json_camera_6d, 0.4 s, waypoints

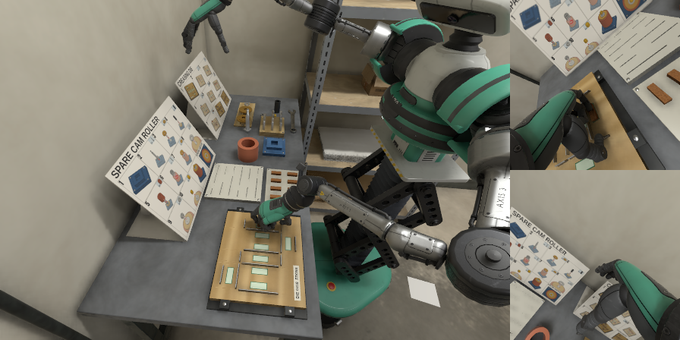R -148 -372 725, 0 74 67, -100 0 1, 96, tips 15 -12 123, 21 106 124, 4 106 125, -13 107 122, -28 104 102. L 53 172 741, 6 74 67, 99 1 -10, 31, tips 16 -15 108, 16 -78 107, 6 -44 74, -10 -40 66, -22 -39 59. Base. Camera 657, 3 -73 -68
{"right": {"position": [-0.148, -0.372, 0.725], "rotation": [-0.006, 0.672, -0.741, -1.000, -0.003, 0.006], "gripper": 0.096, "thumb": [0.015, -0.012, 0.123], "index": [0.021, 0.106, 0.124], "middle": [0.004, 0.106, 0.125], "ring": [-0.013, 0.107, 0.122], "little": [-0.028, 0.104, 0.102]}, "left": {"position": [0.053, 0.172, 0.741], "rotation": [0.086, -0.673, 0.735, 0.995, 0.015, -0.103], "gripper": 0.031, "thumb": [0.016, -0.015, 0.108], "index": [0.016, -0.078, 0.107], "middle": [0.006, -0.044, 0.074], "ring": [-0.010, -0.040, 0.066], "little": [-0.022, -0.039, 0.059]}, "base": [0.000, 0.000, 0.000]}

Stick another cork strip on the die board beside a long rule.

{"right": {"position": [-0.148, -0.373, 0.725], "rotation": [-0.006, 0.672, -0.741, -1.000, -0.003, 0.006], "gripper": 0.096, "thumb": [0.015, -0.012, 0.123], "index": [0.021, 0.106, 0.124], "middle": [0.004, 0.106, 0.125], "ring": [-0.013, 0.107, 0.122], "little": [-0.028, 0.104, 0.102]}, "left": {"position": [0.062, 0.147, 0.739], "rotation": [0.086, -0.672, 0.735, 0.994, 0.012, -0.106], "gripper": 0.031, "thumb": [0.016, -0.015, 0.108], "index": [0.016, -0.079, 0.108], "middle": [0.006, -0.043, 0.074], "ring": [-0.010, -0.040, 0.066], "little": [-0.021, -0.039, 0.059]}, "base": [0.000, 0.000, 0.000]}
